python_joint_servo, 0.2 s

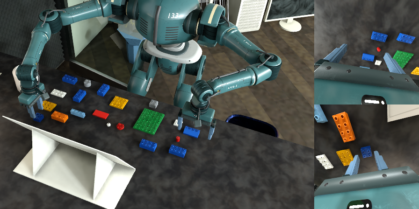R joints 83 46 -92 64 -91 82 -72, 565 -364 50, 0 0 -100, 100 0 0, 44. L joints 90 58 -89 101 90 -90 42, 464 296 125, 0 0 -100, 0 -100 0, 110. Torso joints 287. Base. Camera 1390 462 1169, -67 -24 -70, -37 93 4
right.servo_j([1.448, 0.804, -1.606, 1.123, -1.596, 1.425, -1.250])
right.gripper.move(0.044)
left.servo_j([1.568, 1.021, -1.562, 1.760, 1.570, -1.577, 0.739])
left.gripper.move(0.110)
torso.move(0.287)
base.move(0.000, 0.000, 0.000)

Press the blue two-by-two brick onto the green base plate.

right.servo_j([1.426, 0.800, -1.608, 1.115, -1.601, 1.403, -1.253])
